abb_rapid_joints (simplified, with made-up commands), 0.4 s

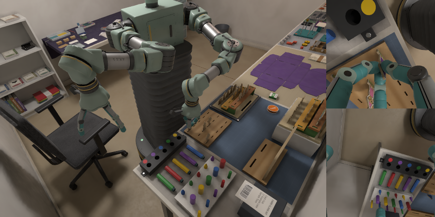R joints 93 -8 72 100 31 138 -55, 429 -456 307, 0 0 -100, 0 100 0, 142, tips 0 -82 147, 71 41 147, -71 41 147. L joints 78 0 -97 82 -128 97 -113, 450 -89 64, -5 -1 -100, -97 -23 5, 0, tips 0 9 147, 5 -5 146, -6 -4 146. Torso joints 407. Base. Camera 947 -486 781, -65 34 -68, 53 84 -9
T_ROB_R: MoveAbsJ [92.6,-8.5,71.6,99.7,31.5,138.3,-55.2], v10, fine, tool0;
T_ROB_R: g_MoveTo 142.1;
T_ROB_R: Set_thumb [0.0,-81.8,146.7];
T_ROB_R: Set_index [70.7,40.8,146.7];
T_ROB_R: Set_middle [-70.7,40.8,146.7];
T_ROB_L: MoveAbsJ [77.7,-0.4,-97.0,81.5,-128.3,97.4,-113.5], v10, fine, tool0;
T_ROB_L: g_MoveTo 0.0;
T_ROB_L: Set_thumb [0.0,9.0,146.7];
T_ROB_L: Set_index [5.3,-4.7,146.2];
T_ROB_L: Set_middle [-5.9,-4.4,146.4];
Set_torso [406.5];
Set_base [0.0,0.0,0.0];

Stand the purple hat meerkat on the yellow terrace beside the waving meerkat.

T_ROB_R: Set_index [70.7,40.8,146.8];
T_ROB_L: MoveAbsJ [78.8,-0.2,-96.6,82.4,-127.7,98.2,-113.4], v20, fine, tool0;
T_ROB_L: g_MoveTo 7.2;
T_ROB_L: Set_thumb [0.0,-7.8,136.9];
T_ROB_L: Set_index [-12.2,6.9,132.6];
T_ROB_L: Set_middle [11.1,6.6,133.4];
Set_base [0.1,-0.1,0.0];
